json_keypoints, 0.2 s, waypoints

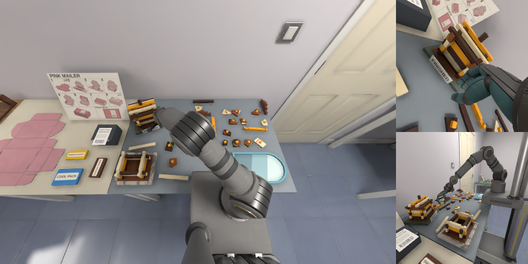R 460 385 99, 0 0 -100, 84 53 0, 22, tips 12 22 105, 18 56 105, 3 57 106. Base. Head 0 58. Camera 8 160 744, 53 0 -85, 0 -100 0
{"arm": {"points": [459.7, 385.2, 219.2, 442.1, 373.7, 99.1, 478.0, 396.5, 99.2], "thumb": [12.1, 21.5, 104.9], "index": [17.9, 56.4, 105.5], "middle": [3.3, 56.9, 105.9]}, "base": [0.0, 0.0, 0.000], "head": [0.000, 1.014]}

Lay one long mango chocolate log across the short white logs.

{"arm": {"points": [504.5, 353.2, 213.5, 484.9, 345.2, 93.4, 524.7, 360.4, 93.5], "thumb": [12.3, 21.4, 104.9], "middle": [3.4, 57.0, 105.9]}, "base": [0.1, 0.0, 0.000]}
